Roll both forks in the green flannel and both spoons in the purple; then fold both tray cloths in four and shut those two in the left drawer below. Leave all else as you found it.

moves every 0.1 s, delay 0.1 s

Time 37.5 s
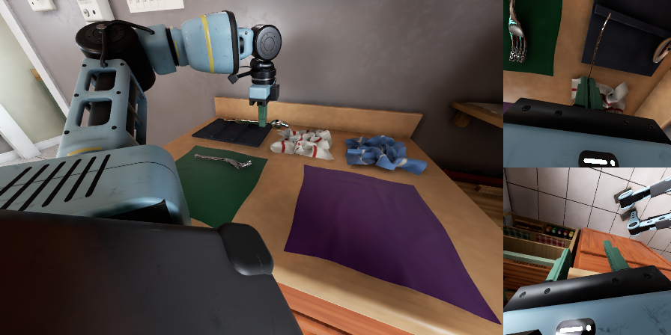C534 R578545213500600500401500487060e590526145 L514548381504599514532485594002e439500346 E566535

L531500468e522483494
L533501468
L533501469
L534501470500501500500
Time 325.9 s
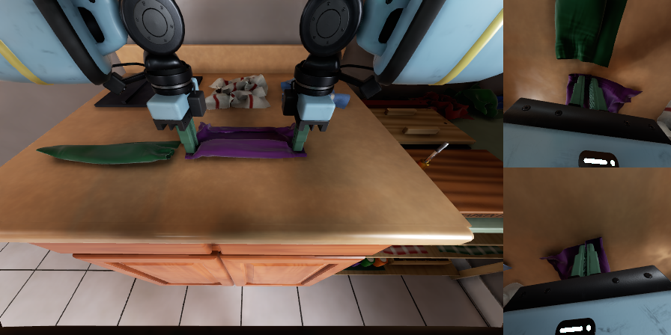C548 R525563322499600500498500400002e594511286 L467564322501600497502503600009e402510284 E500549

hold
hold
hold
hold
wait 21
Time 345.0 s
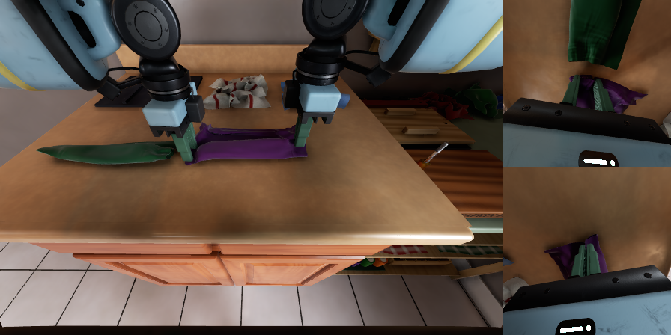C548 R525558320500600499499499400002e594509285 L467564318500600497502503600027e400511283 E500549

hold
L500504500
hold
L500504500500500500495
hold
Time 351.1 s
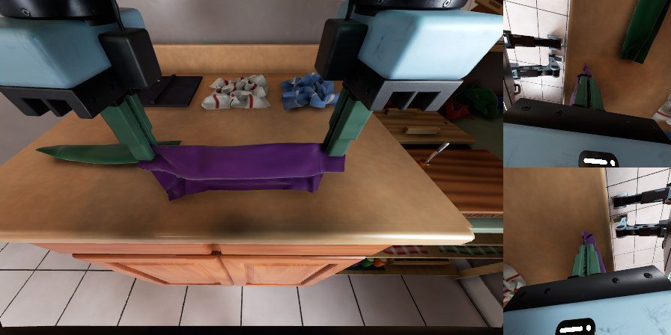C548 R526535289500600499499499400002e600497276 L468536290500600498502502600003e396499274 E500549

hold
B500501500
B500504500
L499500500 B500509500
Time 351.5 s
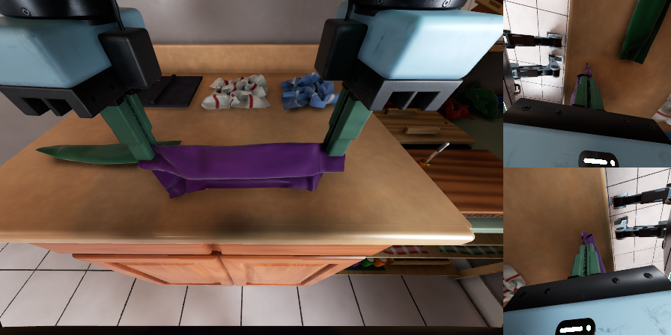C548 R526535290500600499499499400002e599497276 L468536290500600497502503600003e395499274 E500549

B500514500
B500518500
B500522500
B500525500
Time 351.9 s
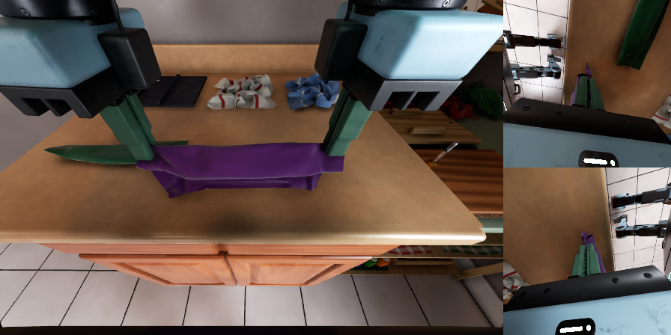C548 R526535290500600499499499400002e598497276 L467536290500600497502503600003e394499274 E500549

B500528500
B500531500
B500534500
B500535500
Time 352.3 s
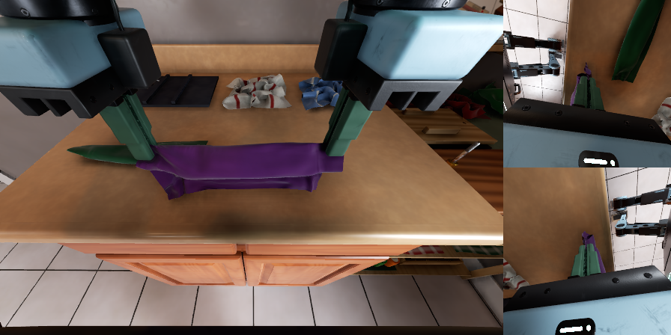C548 R526535290500600499499499400002e598497276 L467536290500600497502503600003e394499274 E500549

B500537500
B500538500
B500538500
B500537500
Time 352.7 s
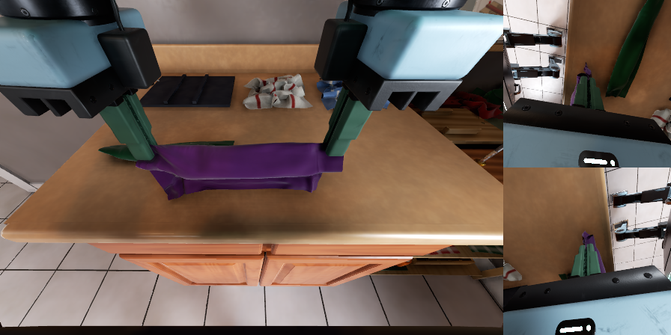C548 R526535290500600499499499400002e598497276 L467536290500600497502503600003e394499274 E500549

B500537499
B500536499
B500534500
B500531500
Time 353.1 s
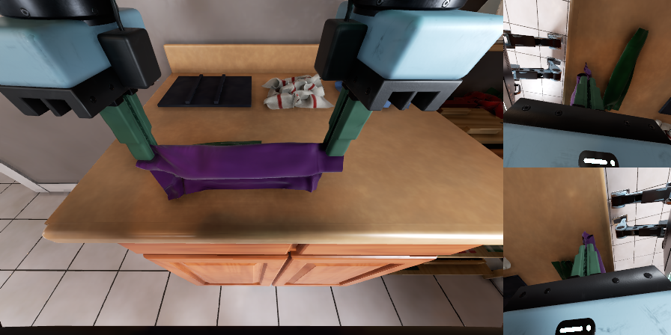C548 R526535290500600499499499400002e598497276 L467536290500600497502503600003e394499274 E500549

B500528500
B500525500
B500522500
B500519500
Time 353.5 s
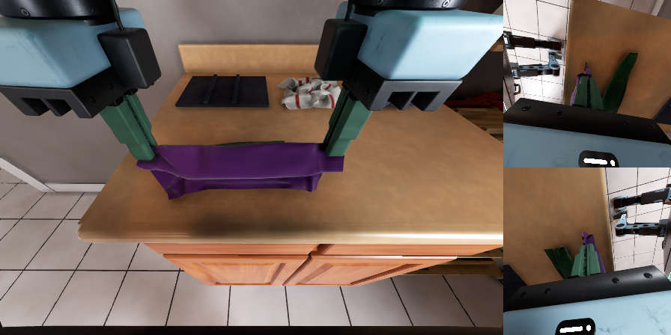C548 R526535290500600499499499400002e599497276 L467536290500600497502503600003e395499274 E500549

B500515500
B500510500
B500505500
hold
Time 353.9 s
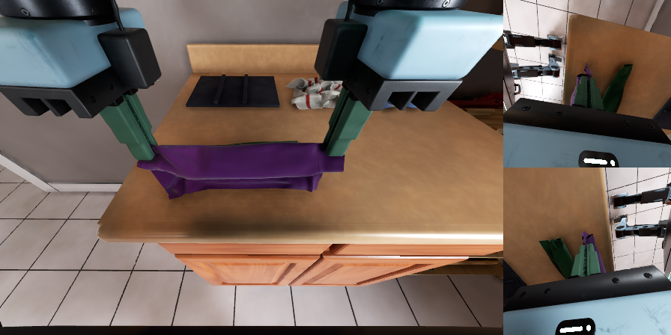C548 R526535290500600499499499400002e600497276 L468537290500600497502503600003e396499274 E500549

hold
hold
hold
hold
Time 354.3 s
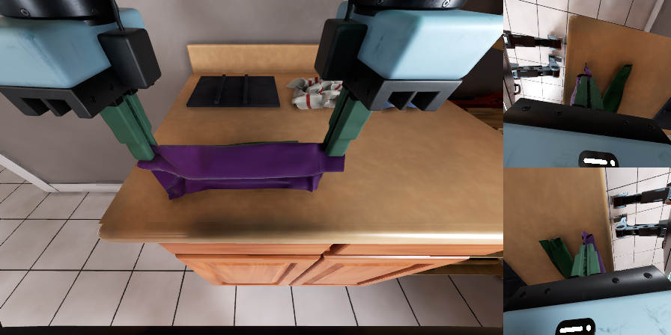C548 R526535290500600499499499400002e600497276 L467536290500600497502503600003e396499274 E500549

R500502501 L500502501
R500504503 L500504503
R500507505 L500506505
R500509507 L500508507
R500510508 L500509508
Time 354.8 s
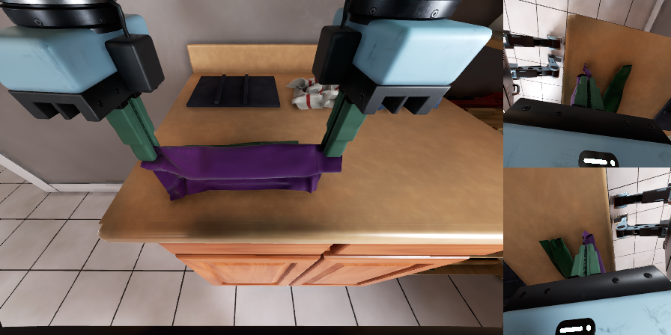C548 R526537291500600499499499400002e600499277 L467538292500600498502502600003e396500275 E500549

R500509508 L500509508
R500509509 L500509509
R500509509 L500509509
R500509510 L500509510
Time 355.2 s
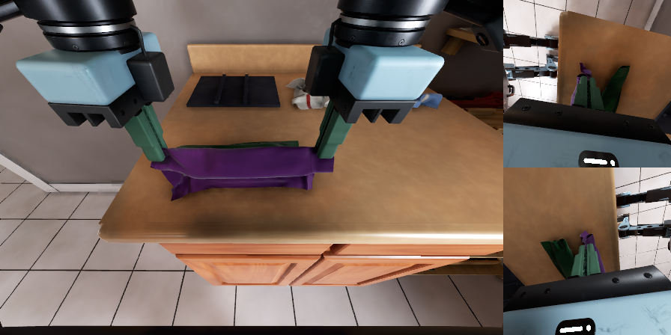C548 R526542295500600499499499400002e600502278 L467543296500600497502503600003e396503276 E500549

R500509510 L500508510
R500509510 L500508510
R500508511 L500508511
R500508511 L500508511
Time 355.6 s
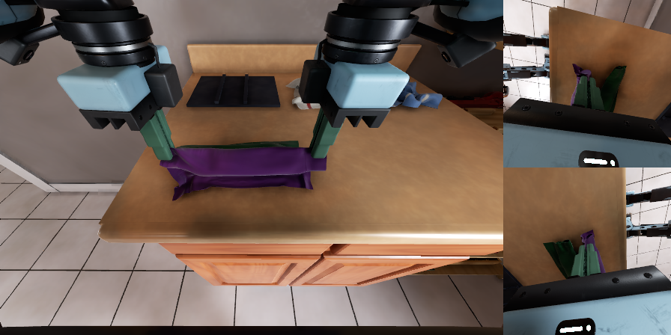C548 R526545299500600499499499400002e599504280 L467546300500600497502503600003e397505278 E500549

R500508510 L500508510
R500508509501501500500e500501501 L501507509e501501501
R500507508 L501506508
R501505506 L500505506
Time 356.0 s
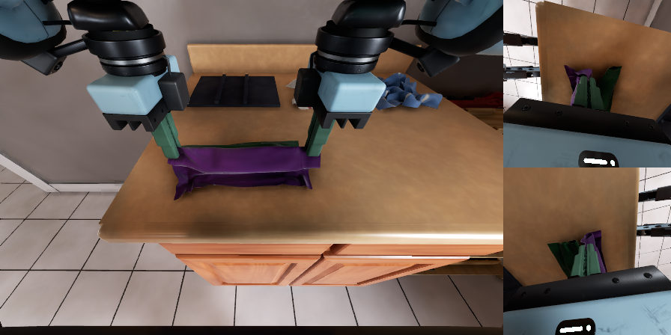C548 R526549303500600499498499400002e599506281 L468550304500600497502503600003e398506279 E500549

R500505504 L500505503
R500503502 L500503502
hold
hold
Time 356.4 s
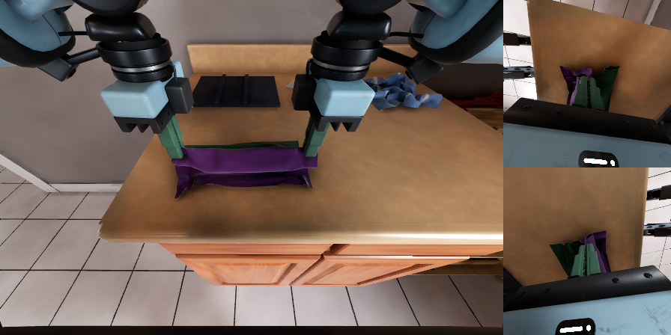C548 R526551305500600500498500400002e599506281 L468552306500600498502502600003e398507280 E500549

hold
hold
R500502500 L500501500
R500504500 L500503500501500499500
R501506501502499500500 L499506501502500499500
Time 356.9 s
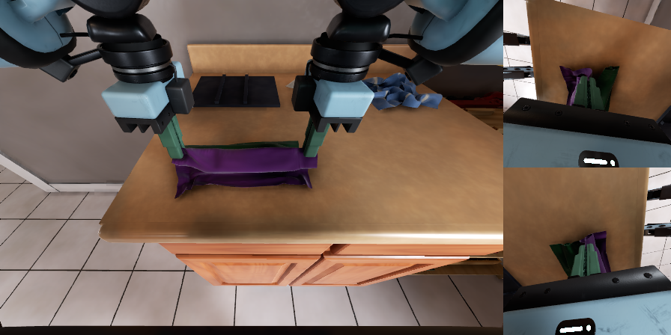C548 R526552305500600499498499400002e599507282 L468552306500600498502502600003e397508280 E500549

R501506501503499500500 L499507501503500500500
R500507500504500500500 L500507500504500500500
R500507498504500500500 L500507499505500500500
R500505497505500500500 L500506497505500500500
